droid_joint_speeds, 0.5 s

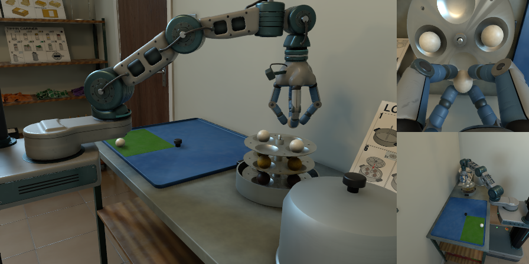R joints 2 39 49 41 -14 87 -72, 629 -331 1017, 5 -3 -100, 71 71 1, 30, tips 0 -24 157, 24 0 157, 0 25 157, -25 0 156. Torso joints 583. Base. Camera -79 -905 1243, 54 79 -29, 83 -56 1

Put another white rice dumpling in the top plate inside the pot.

[-0.13, 0.14, 0.27, -0.27, 0.06, 0.10, -0.05, 0.90, 0.000, 0.000, 0.000, 0.000, 0.000, 0.000, 0.000, 0.000, 0.000, 0.000, 0.000, 0.000, 0.000, 0.000, 0.000, 0.000]
